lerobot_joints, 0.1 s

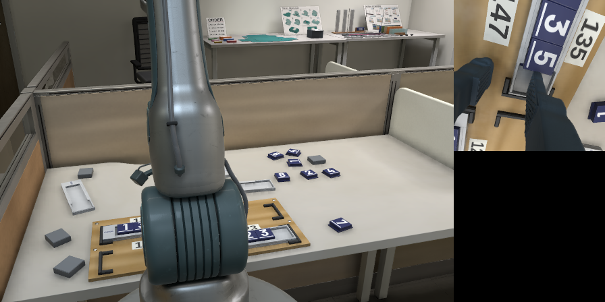R joints 12 18 139 0 18 88, 392 -77 32, 9 -2 -100, 98 -18 9, 44. Torso joints 60. Base. Camera -401 147 532, 84 -38 -38, -41 -91 0
{"j1.pos": 12.1, "j2.pos": 18.0, "j3.pos": 138.9, "j4.pos": 0.2, "j5.pos": 17.9, "j6.pos": 87.9, "grip.pos": 49, "t1.pos": 60.0, "forward.pos": 0.0, "left.pos": 0.0, "turn_left.pos": 0.0}

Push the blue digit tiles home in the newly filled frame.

{"j1.pos": 11.1, "j2.pos": 18.1, "j3.pos": 138.9, "j4.pos": 0.5, "j5.pos": 17.9, "j6.pos": 88.7, "grip.pos": 49, "t1.pos": 60.0, "forward.pos": -0.1, "left.pos": 0.0, "turn_left.pos": 0.0}
